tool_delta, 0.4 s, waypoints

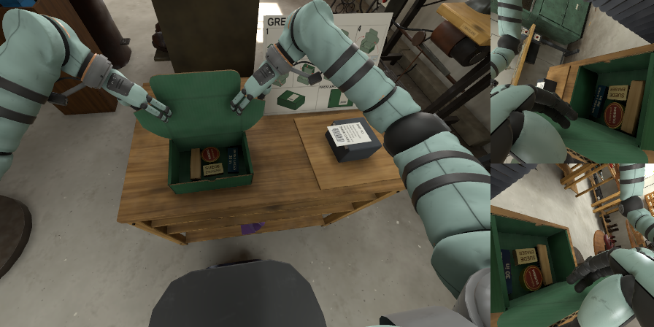R 21 354 369, -22 95 20, -78 -5 -62, 53, tips 12 6 104, 18 72 105, 3 72 105. L -212 353 330, 15 95 26, -94 5 34, 53, tips 12 -6 104, 18 -72 105, 4 -72 105. Base. Head -8 46. Camera 536, 3 87 49, 100 -4 0

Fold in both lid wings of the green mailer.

R505499496499496522487t500507500i500494500m500494500 L504500496500496478487t500493500i500506500m500506500 B500500500 E501500
